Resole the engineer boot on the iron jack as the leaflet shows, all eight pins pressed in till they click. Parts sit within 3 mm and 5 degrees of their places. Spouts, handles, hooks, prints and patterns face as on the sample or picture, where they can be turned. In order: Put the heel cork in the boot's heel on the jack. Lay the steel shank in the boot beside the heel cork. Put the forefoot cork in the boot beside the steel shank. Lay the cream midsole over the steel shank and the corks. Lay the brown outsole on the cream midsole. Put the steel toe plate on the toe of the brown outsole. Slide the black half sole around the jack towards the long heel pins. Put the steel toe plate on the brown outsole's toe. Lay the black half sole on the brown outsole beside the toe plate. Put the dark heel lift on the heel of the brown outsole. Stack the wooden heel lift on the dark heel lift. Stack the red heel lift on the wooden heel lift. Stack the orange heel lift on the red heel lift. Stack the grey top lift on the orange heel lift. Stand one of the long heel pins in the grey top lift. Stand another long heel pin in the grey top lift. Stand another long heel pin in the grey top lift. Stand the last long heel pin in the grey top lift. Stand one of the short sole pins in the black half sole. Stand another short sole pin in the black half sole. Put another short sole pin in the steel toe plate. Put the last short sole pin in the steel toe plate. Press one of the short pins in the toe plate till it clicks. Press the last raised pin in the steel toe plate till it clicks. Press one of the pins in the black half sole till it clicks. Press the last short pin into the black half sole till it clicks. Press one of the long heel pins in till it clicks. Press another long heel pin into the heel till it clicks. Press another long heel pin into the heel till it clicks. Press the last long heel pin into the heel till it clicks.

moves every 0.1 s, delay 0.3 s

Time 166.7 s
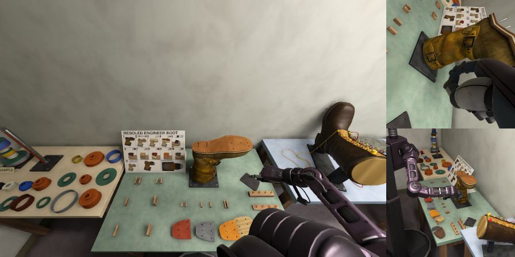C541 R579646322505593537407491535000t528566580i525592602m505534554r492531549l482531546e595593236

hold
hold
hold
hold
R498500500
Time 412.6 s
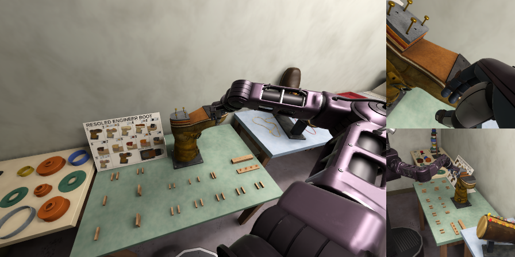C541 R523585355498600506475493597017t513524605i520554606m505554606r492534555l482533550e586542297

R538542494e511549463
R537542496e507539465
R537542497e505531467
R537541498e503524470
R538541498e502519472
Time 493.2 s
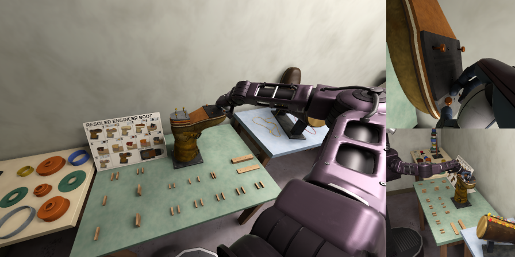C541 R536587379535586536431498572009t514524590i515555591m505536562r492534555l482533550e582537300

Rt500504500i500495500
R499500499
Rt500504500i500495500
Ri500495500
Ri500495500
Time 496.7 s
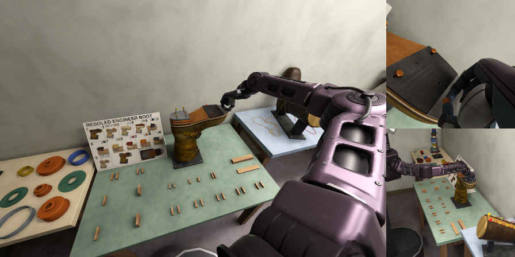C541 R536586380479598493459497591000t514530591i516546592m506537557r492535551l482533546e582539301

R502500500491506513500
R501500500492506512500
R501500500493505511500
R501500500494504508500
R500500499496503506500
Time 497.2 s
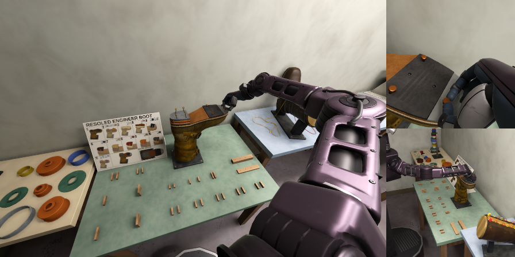C541 R536585380455587482470504595000t514530591i516546592m506537557r492535551l482533546e581542302

R499500499498502504500
R500499499
hold
hold
hold
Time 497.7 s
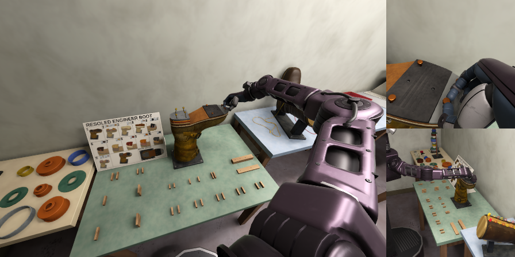C541 R536585381443580479475508597000t514530591i516546592m506537557r492535551l482533546e581544303

R500500499
R500501499
R500502499
R500503499
R500503499
R499502498
R499502498
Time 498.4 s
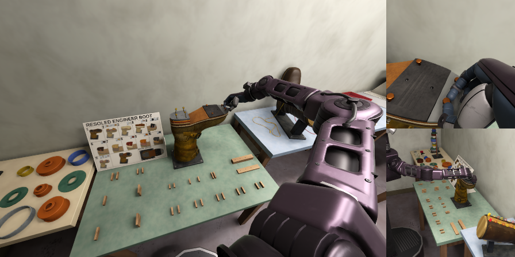C541 R537586381443580479475508597000t514530591i516546592m506537557r492535551l482533546e581544303

R499502499
hold
Rt501504498m500500499r500500499l500501500
Ri500495498l500501499
Rt501505498m500500498r499500498
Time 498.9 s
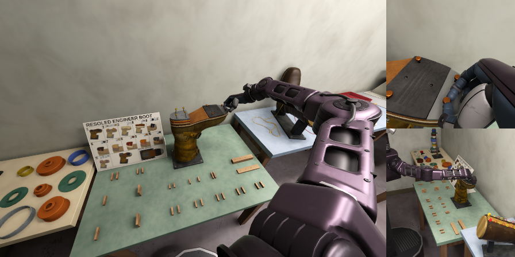C541 R537587381443580479475508597000t515530591i516546592m506537557r492535551l482533546e581544303

Ri501495497l500501499
Ri501495497m500501498r500501498l500501499
Rl500500499
Rm500501498l500500499
hold
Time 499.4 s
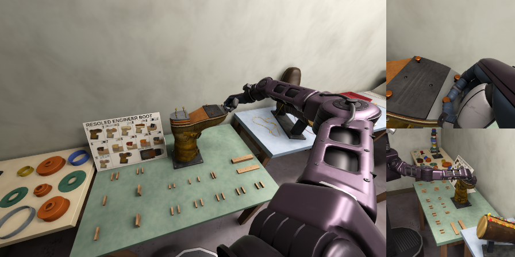C541 R537587381443580479475508597000t515530590i516545592m506537555r491535549l482535544e581544303

hold
R499499499
R499498499
hold
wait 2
Rt500503499i500498499
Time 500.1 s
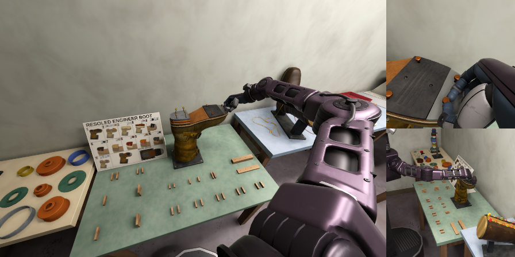C541 R537587381443580479475508597000t515530590i516545591m506538553r492536548l482535543e581544303

Rt500500499i500499500
Rt500498500i500502500
Rt500496500i500504500
Rt500496500i499504499
hold
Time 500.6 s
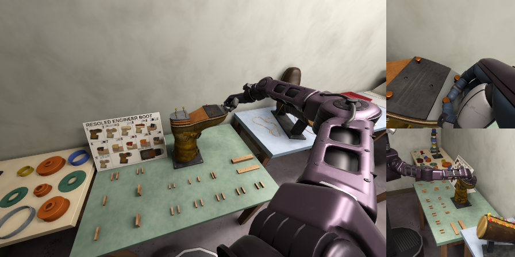C541 R537587381443580479475508597000t515529591i516546592m506538553r492536548l482535543e581544303

Rt500499500i499504500m500499504r500498502l500499503
Rt500501500m500500505r500499502
Rm500500505r500498504l501498503
Rm500500505r500499505l501499503
hold
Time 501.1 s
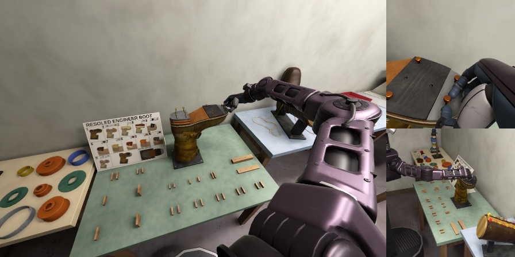C541 R537587381443580479475508597007t515525591i515551591m506538553r492536548l482535544e581544303

Rm499499504r500500503l500499502
Rl500500501
Rr500500501l500500501
Rl500500501
R500498499l500500501
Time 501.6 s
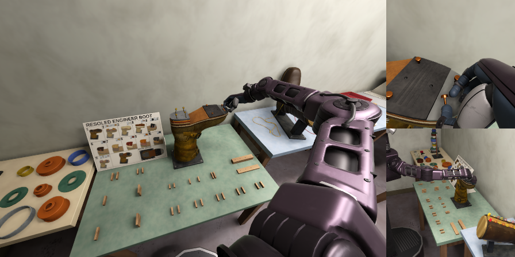C541 R537587381443580479475508597006t515526591i515553592m506537561r492534554l482533548e581544303

R501492499502500498500
R502486498504501497500
R501487497508502494500
R500491496513503492500
R499493496515503491500
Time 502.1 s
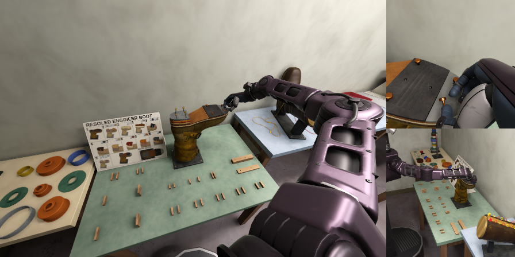C541 R537585381445581480475507597006t515526591i515553592m505536562r492534555l482533550e581544302

R498495496516503491500
R498496496516503490500
R498496496516503490500
R498496496516503490500
R498497496517503490500
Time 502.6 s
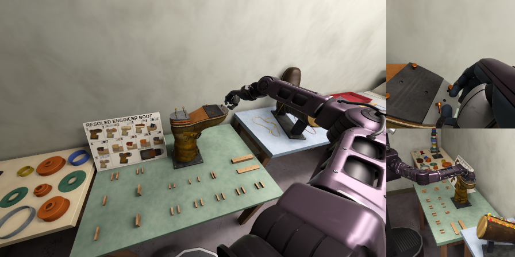C541 R538582381457590503480487597006t515526591i515553592m505536562r492534555l482533550e588547296

R498497497517503490500
R498498497516504490500
R498498497516504490500
R498498497515503491500
R499498497512502493500
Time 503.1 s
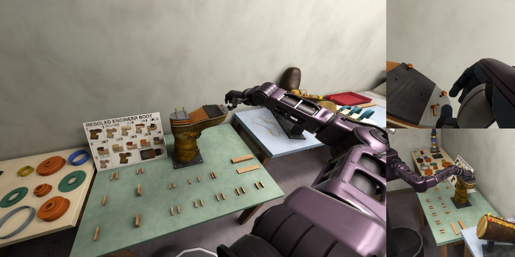C541 R538580380474591532481463591006t515526591i515553592m505536562r492534555l482533550e592556291

R499499498508501495500e502502497
R499499499504501497500
hold
hold
hold
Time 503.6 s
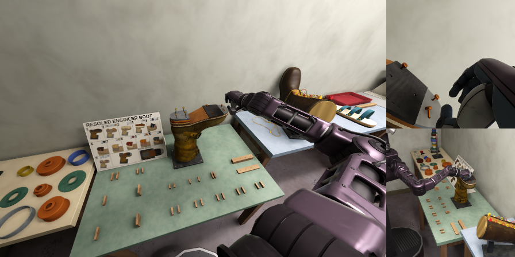C541 R538579379487585551479447582006t515526591i515553592m505536562r492534555l482533550e593562288

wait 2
Rt503501501i500502501m500500501
Rt520511501i498516507m500500512r500499504l500500501
Rt535526495i501544505m498525538r498507529l500499511
Rt536539484i505555495m498569537r495542546l494518534
Rt520546474i506547485m499586513r492579528l484555531
Rt500540473i507526484m501567490r493581499l484566512
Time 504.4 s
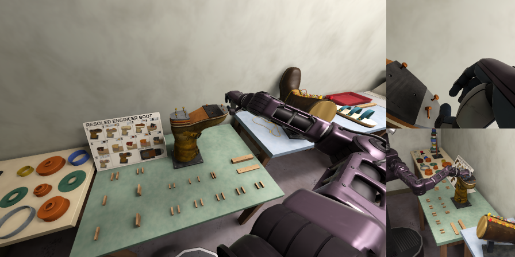C541 R538579379487585551479447582006t520528592i514557594m505536565r492533556l482533550e594561288

Rt490526482i505511491m501530484r499551481l488553490
Rt491511493i502501500m500507494r501519486l497520490
Rt496496503i496481516m499482510r501497502l500505496
Rt495482510i492454524m500440512r502459517l502484509
Rt487469511i493433519m501421487r505423501l509450507
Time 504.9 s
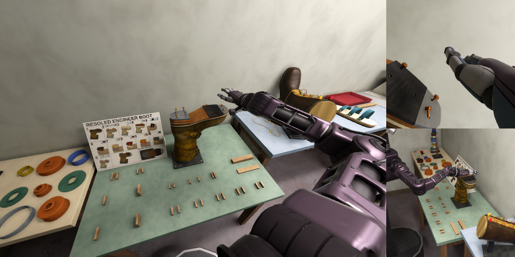C541 R538579379487585551479447582024t553584563i521618584m504623592r484616587l466594580e594561288

Rt477462503i498441506m502436464r506424469l514436483
Rt477468496m502469463r504454459l512452466
Rt483479496i501486497m501492481l508481467
Rt491490498i500498499l503498485
Rt493495497m500499496r501500495l501500495
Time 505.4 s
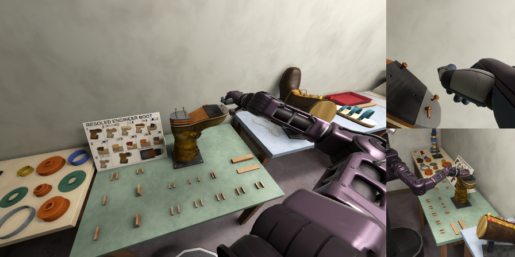C541 R538579379487585551479447582000t536560573i514556608m504545585r490546588l473551584e594561288

R495502502t494496498i499506502r500501496
R489506506t494495499i498507502
R487510507i498508501
R490511505t494494499
R497509501t495497499i499504499
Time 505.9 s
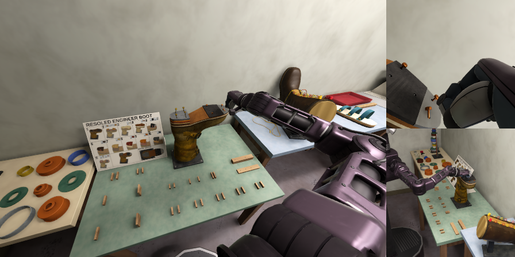C541 R537579380487585551479447582000t525542571i516535602m505537564r492533557l481532550e593560289

R502506498t497498498i499504500
R505502496i500500501
R506499495t499500498i500499501
R506499494
R507500494
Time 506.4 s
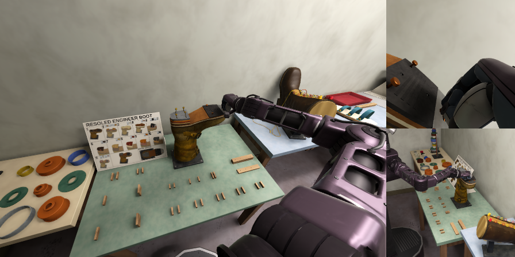C541 R534584382488585551479447582000t519537570i514542603m505537563r491534556l481532550e592555291

R506500495t500501499i501495499
Ri501494499
Ri501495499
hold
Ri501495498
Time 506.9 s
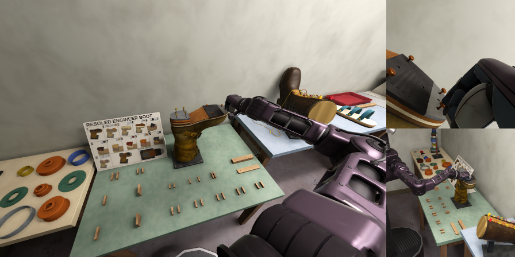C541 R538583380487585551479447582000t518537568i514544605m505537563r491534556l481532550e594562288

hold
Ri500495498
Ri500497499
hold
Ri500497498
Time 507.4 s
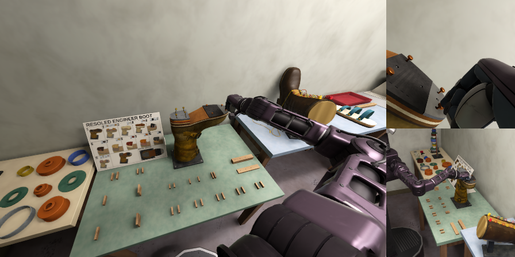C541 R538583380487585552479447582000t518537568i515541605m505537563r491534556l481532550e594562288

R498505501i501495498
R496508502499499500500i500497498
R496511501i501495498
R497512500i500497499
R499511500i502491497
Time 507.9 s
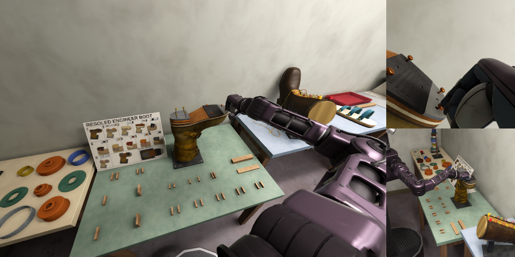C541 R538583380487585552479447582000t518537568i514541605m505537563r491534556l481532550e594562288

R500511501i502488496
Ri502486495
Ri502486494
Ri503485494
Ri503485493
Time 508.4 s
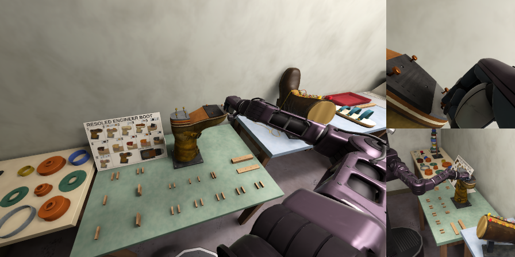C541 R537585380486584552479446582000t518537568i514545606m505537563r491534556l481532550e594561289

hold
R500510500
R500513500i503487494
R500516500
hold
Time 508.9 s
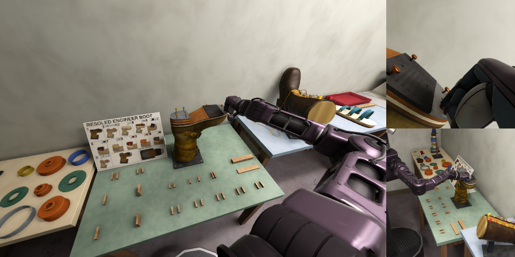C541 R537585381486584552479446582000t518537568i514540604m505537563r491534556l481532550e594561289

Ri503486494
Ri503485493
Ri503486494
R500515501
R500506501
R500495502i503487494
R497489514
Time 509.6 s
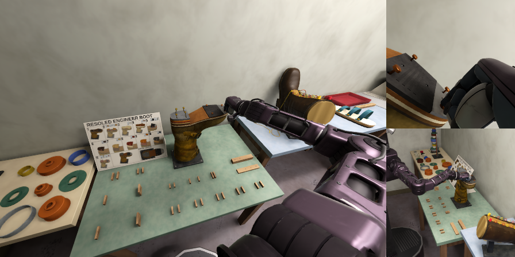C541 R537585381486584553479446581000t518537568i514541605m505537563r491534556l481532550e594561290

R494487525
R493494525i500501500
R494504518i499506503
R496511509i498508504
R498513502i499508504
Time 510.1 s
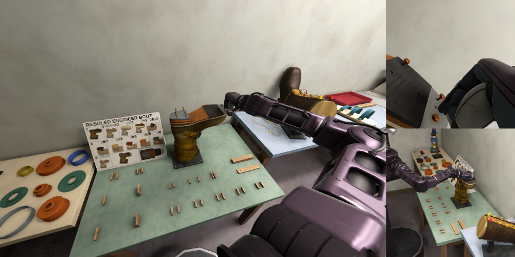C541 R536582385487585550479448583000t518537567i516530600m505537563r491534556l481532550e591553292

R498513499i499504502
R498515499
R498514501i499504501
R498514503
hold
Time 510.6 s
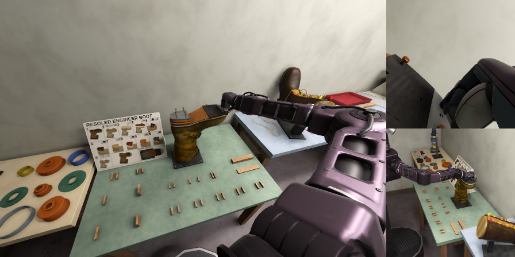C541 R535585390487585551479447582000t518537567i515537604m505537563r491534556l481532550e587548298

hold
R499508501
R500502499
R500495499
R499489499
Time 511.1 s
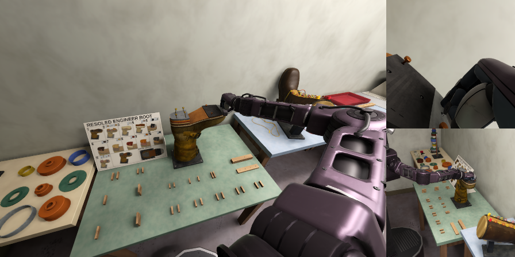C541 R534586391486584552479446581000t518537567i515540604m505537563r491534556l481532550e586548300

R498484500
R498485501i500498500
R499490501i500497499
Ri500498500
Ri500501500
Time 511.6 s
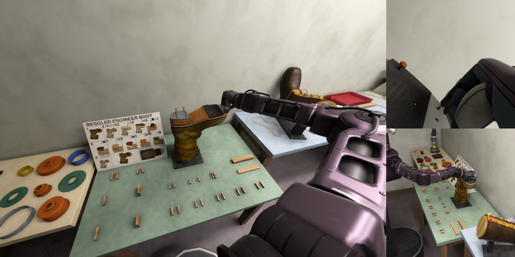C541 R535582389487585551479448583000t518537567i514541605m505537563r491534556l481532550e588547296

R499500499
hold
R499500503
R499501509501500500500i500501500
R499503511
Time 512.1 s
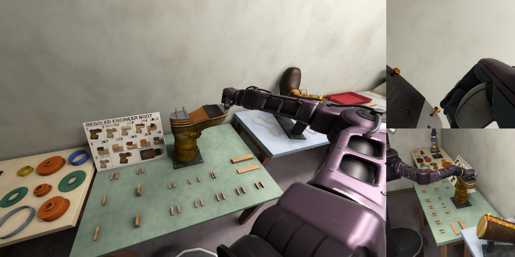C541 R535580390487585551479448583000t518537567i515539604m505537563r491534556l481532550e588546296

R499506507i500501500
R500506500i500501500
R500505495
R499503492i500501500
R498503491
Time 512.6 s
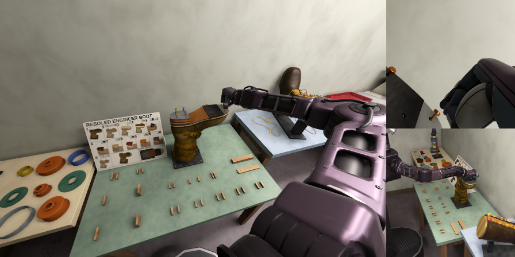C541 R535581393487585551479447582000t518537567i515538604m505537563r491534556l481532550e585544298

R498502493
hold
Ri499501500
R500501499i499503501
hold
